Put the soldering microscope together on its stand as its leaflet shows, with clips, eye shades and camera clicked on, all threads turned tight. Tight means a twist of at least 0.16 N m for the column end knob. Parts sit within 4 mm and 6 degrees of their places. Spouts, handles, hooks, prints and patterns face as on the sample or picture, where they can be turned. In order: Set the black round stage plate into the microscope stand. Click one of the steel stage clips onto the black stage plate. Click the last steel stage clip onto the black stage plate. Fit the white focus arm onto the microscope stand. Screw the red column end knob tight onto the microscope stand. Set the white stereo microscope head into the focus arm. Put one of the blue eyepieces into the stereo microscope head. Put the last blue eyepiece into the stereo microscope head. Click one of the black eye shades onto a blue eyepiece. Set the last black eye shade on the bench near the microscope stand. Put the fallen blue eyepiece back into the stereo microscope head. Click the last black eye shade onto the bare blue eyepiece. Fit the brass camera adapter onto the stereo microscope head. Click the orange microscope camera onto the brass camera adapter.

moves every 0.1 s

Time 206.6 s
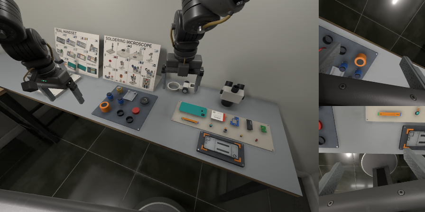C549 R520587350500600500599500488110e556490298 L411596341500600500401500512110e374505296 E507548

hold
R505499497500501500500
R514497493500504500500
R526494487500507500500
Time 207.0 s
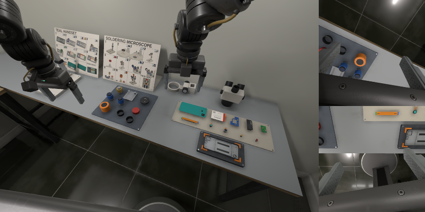C549 R523587349500600500599500486110e558489298 L411596341500600500401500512110e374505296 E507548

R536492482500510500500
R543491478500511500500
R545491478500512500500e549490487
R545491478500512500500e555497489
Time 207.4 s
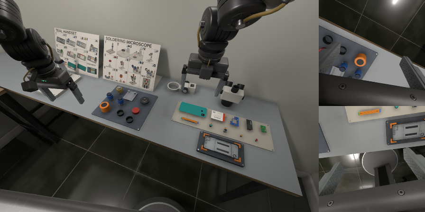C549 R539584341500600500596500471110e571484293 L411596342500600500401500512110e374505296 E507548

R545491478500512500500e559502490
R546491478500512500500e556503487
R546491478499512500500e554505485
R545491478499512500500e549505482
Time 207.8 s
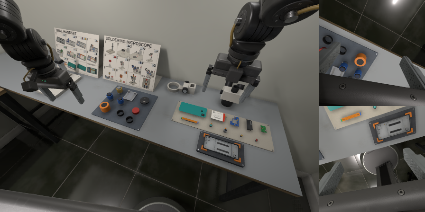C549 R556580333499600500590501456110e593484288 L411596341500600500401500512110e374505296 E507548

R544491477499512499500e548508480
R544491478500513499500e549512479
R545491478500513499500e547513477
R546491478500512500500e543511474
